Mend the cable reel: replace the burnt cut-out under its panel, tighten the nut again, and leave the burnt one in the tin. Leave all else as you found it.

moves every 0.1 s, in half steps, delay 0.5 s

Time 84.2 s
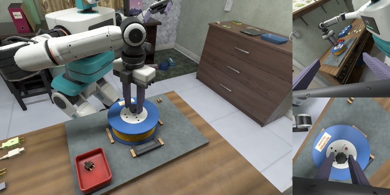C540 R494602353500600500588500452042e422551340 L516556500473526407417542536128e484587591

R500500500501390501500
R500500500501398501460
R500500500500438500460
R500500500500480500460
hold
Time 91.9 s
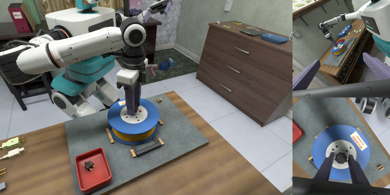C540 R494602353500600500532500595042e423553339 L516556500473526407417542536128e484587591

R500500500500570500490
R500500500500600500500
R500500500500608500500e499490501
R500500500500610500500
R500500500500610500500
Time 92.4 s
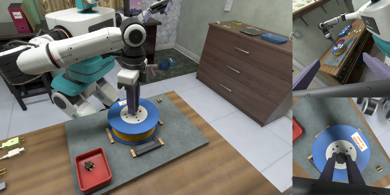C540 R494602353500600500533500594029e423553339 L516556500473526407417542536128e484587591

R500500500500610500500
R500500500500610500500
R500500500500610500500e499490501
R500500500500610500500
R500500500500610500500
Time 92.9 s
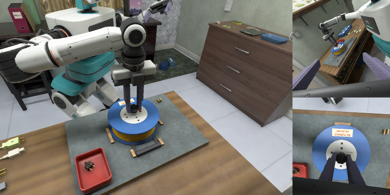C540 R494602353500600500596500527029e423552339 L516556500473526407417542536128e484587591

R500500500500610500500
R500500500500610500500e500488503
R500500500500610500500
R500500500500610500500
R500500500500610500500
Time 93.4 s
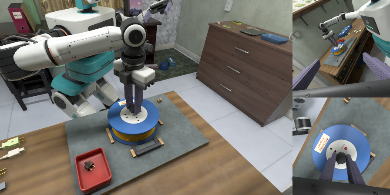C540 R494602353500600500571500430029e422551339 L516556500473526407417542536128e484587591

R500500500500610500500
R500500500500610500500
R500500500500610500500e497488503
R500500500500610500500
R500500500500610500500
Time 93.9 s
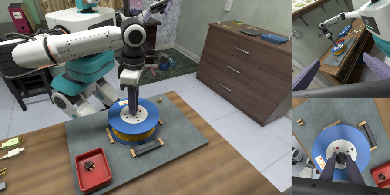C540 R494602353500600500473500404029e422549340 L516556500473526407417542536128e484587591

R500500500500610500500
R500500500500610500500
R500500500500610500500e497488503
R500500500500610500500
R500500500500610500500
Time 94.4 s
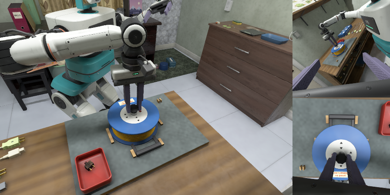C540 R494602353500600500403500476029e421547340 L516556500473526407417542536128e484587591

R500500500500586500500
R500500500500540500500
hold
hold
R500500500500500500513
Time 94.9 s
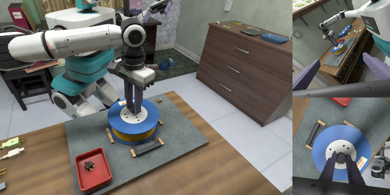C540 R494602353500600500431500573029e421545341 L516556500473526407417542536128e484587591

hold
hold
hold
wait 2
R500500500500492500500
R500500500500454500500
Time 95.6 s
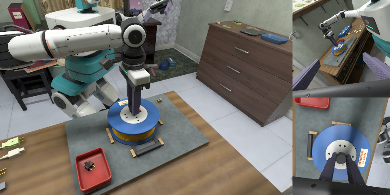C540 R494602353500600500454500589029e421545341 L516556500473526407417542536128e484587591

R500500500500412500500
R500500500500394500500e500502500
R500500500500390500500
R500498500500390500500
R500500500500390500500
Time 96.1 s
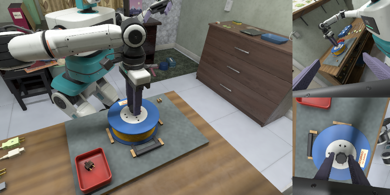C540 R494602353500600500448500585042e421545341 L516556500473526407417542536128e484587591

R500500500500390500500
R500500500500390500500e503500500
R500500500500390500500
R500500500500390500500
R499502499500390500500
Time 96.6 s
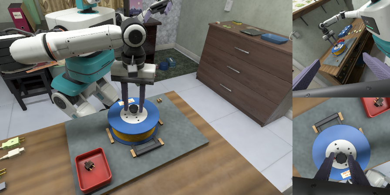C540 R494602353500600500400500501042e421547340 L516556500473526407417542536128e484587591

R500500500500390500500
R500500500500390500500
R500500500500390500500e500502500
R500500500500390500500
R501500501500390500500
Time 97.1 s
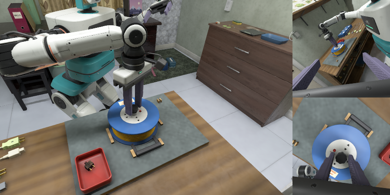C540 R494602353499600500451500413042e422548340 L516556500473526407417542536128e484587591

R500500500500392500500
R500500500500392500500
R500500500501390501500e503502500
R500500500500390503500
R500500500500390500500
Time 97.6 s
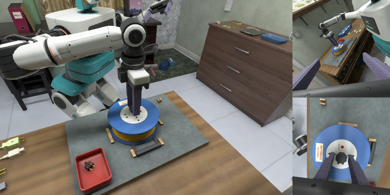C540 R494602353500600500552500414042e422550340 L516556500473526407417542536128e484587591

R500500500500390500500
R500500500500390500500e500500500
R500500500500390500500
R500500500500390500500
R500500500500398500460
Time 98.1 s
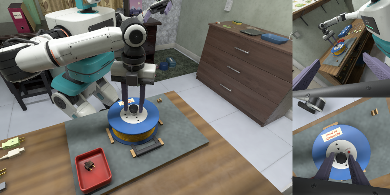C540 R494602353499600500600501503042e423552339 L516556500473526407417542536128e484587591

R500500500499438501460
R500500500499480501460
R500500500500496500460
hold
hold
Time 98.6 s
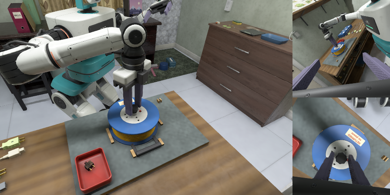C540 R494602353500600500547500588042e423553339 L516556500473526407417542536128e484587591

R500500500500508500500
R500500500500548500500
R500500500500588500500e499492501
R500500500500604500500
R500500500500608500500
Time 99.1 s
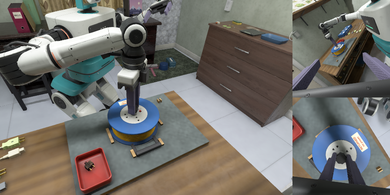C540 R494602353500600500530500595029e423554339 L516556500473526407417542536128e484587591

R500500500499608499500
R500500500499608499500e496490502
R500500500499608499500
R500500500499608499500
R500500500499608499500
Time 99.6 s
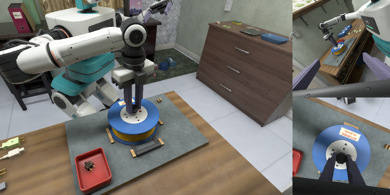C540 R494602353499600500582501557029e423553339 L516556500473526407417542536128e484587591

R500500500499608499500
R500500500499608499500e496488502
R499500499499608499500
R499500499499608499500
R500500500497610500500
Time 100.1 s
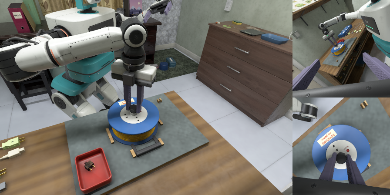C540 R494602353499600500591501458029e423552339 L516556500473526407417542536128e484587591

R500500500497610500500
R500500500497608500500e496490502
R500500500499608501500
R500500500499606501500
R500500500499600501500
